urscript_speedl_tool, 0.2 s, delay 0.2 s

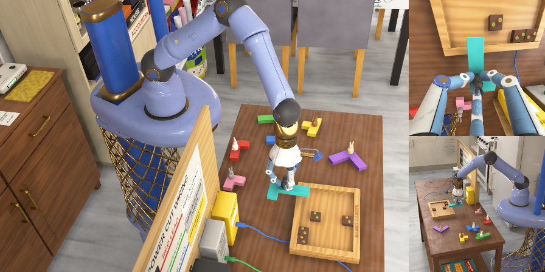R 124 1026 879, -3 99 -13, -74 -11 -67, 13, tips 0 -14 145, 13 7 145, -13 8 145. Base. Camera 1122, -8 68 73, 99 11 0

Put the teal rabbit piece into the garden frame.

speedl(in_tool([0.150, -0.160, 0.014, -0.02, 0.01, -0.03]), a=5)
rq_move(208)
set_thumb([0.000, 0.000, 0.000])
set_index([0.000, 0.000, 0.000])
set_middle([0.000, 0.000, 0.000])
set_base([0.000, 0.000, 0.00])
